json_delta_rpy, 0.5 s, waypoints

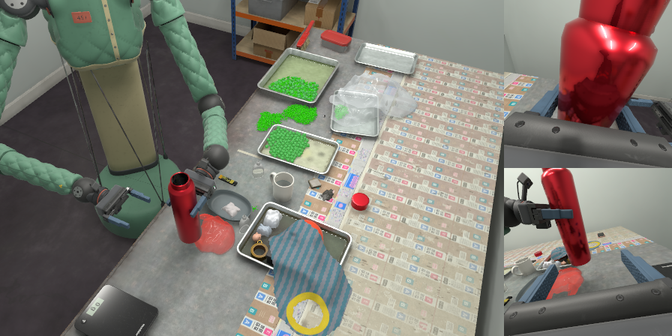R 842 -13 198, 69 72 -4, 72 -69 1, 110. L 938 126 280, 64 -73 -22, -76 -65 -2, 81. Camera 1830 33 1376, -65 24 -72, 33 94 1

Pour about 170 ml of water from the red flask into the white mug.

{"right": {"position": {"x": -0.3, "y": -0.6, "z": 0.2}, "rotation": {"roll": -0.1, "pitch": 0.0, "yaw": 0.0}}, "left": {"position": {"x": 10.7, "y": -47.4, "z": -84.0}, "rotation": {"roll": -0.7, "pitch": 0.2, "yaw": -1.0}, "grip": 0.64}}
